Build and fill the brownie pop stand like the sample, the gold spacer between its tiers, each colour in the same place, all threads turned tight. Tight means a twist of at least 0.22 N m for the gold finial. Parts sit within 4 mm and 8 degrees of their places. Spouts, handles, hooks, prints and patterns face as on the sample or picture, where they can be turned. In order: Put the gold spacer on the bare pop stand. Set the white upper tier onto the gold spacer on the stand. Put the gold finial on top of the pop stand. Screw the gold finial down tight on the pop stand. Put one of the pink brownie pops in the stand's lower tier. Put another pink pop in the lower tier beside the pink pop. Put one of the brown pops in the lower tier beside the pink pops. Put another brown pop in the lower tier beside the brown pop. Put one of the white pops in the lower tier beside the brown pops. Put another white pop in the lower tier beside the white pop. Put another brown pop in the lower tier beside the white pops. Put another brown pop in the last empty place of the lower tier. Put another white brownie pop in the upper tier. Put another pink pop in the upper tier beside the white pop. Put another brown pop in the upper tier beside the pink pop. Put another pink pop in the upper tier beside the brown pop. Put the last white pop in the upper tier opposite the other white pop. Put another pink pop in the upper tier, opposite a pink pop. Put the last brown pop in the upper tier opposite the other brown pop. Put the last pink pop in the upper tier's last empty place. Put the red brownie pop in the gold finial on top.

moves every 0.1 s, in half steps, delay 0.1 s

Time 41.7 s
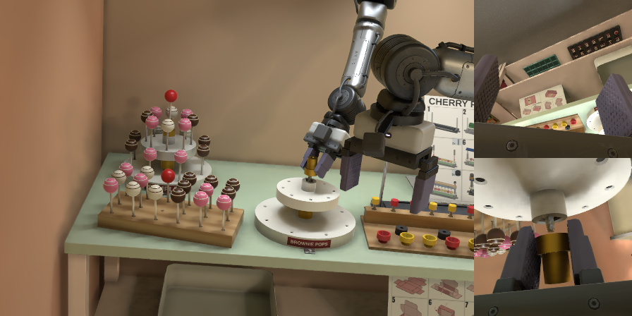C520 R558643639457577453574500433029e597541706 L560589478500600500421500561094e641546491

R500502500
R500504500
R500506500
R500508500
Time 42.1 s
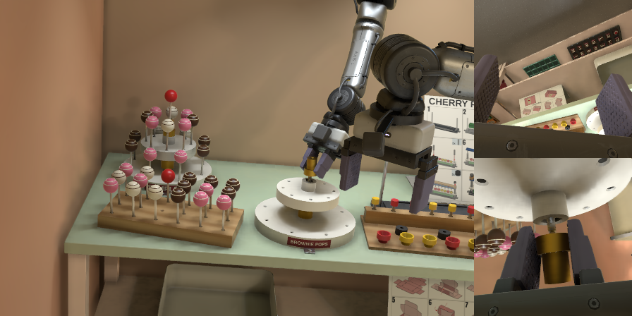C520 R558643639458577453574500433029e597542706 L560589478500600500421500561094e641546491

R500508500
R500508500
R500508500
R500508500
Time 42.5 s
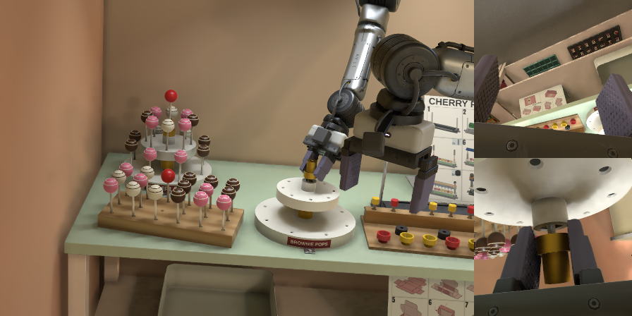C520 R559645639458577453574500433029e599543704 L560589478500600500421500561094e641546491

hold
hold
R500500500500500500517
hold
